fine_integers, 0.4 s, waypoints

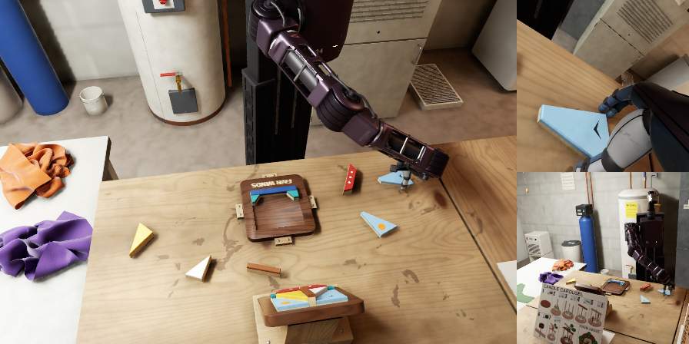R 463 80 17, 0 0 -100, -78 62 0, 64, tips 13 1 105, 20 77 105, 6 78 105, -8 34 55, -18 33 49. Base. Camera 858 -613 874, -55 30 -78, 47 88 0
46328,8029,1684,-13597,28279,33,6436,1273,51,10455,2017,7728,10543,556,7764,10517,-803,3404,5541,-1785,3327,4950,0,0,0

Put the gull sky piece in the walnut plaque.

46346,8028,1671,-13598,28279,28,4797,1281,915,10453,2015,6863,10541,553,6884,10516,-805,3411,5407,-1745,3334,4888,-29,-57,0
